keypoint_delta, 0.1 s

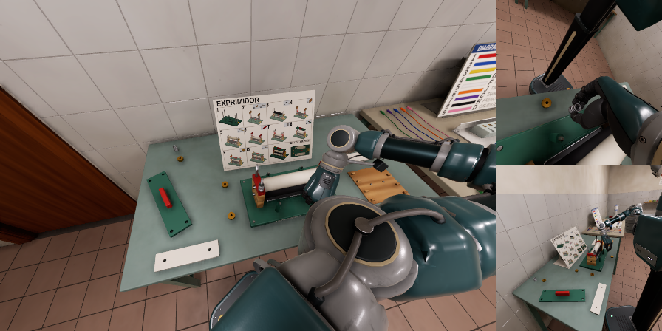R 215 498 227, 0 100 0, -49 0 -87, 10, tips 15 30 124, 24 57 126, 6 54 125, -10 41 57, -21 40 52. Base. Head -43 52. Camera 608, 0 78 62, 100 0 0

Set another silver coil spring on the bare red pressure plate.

R523453536497500489504500509t501513496i499494498m500495498r499500500l500500499 B500500500
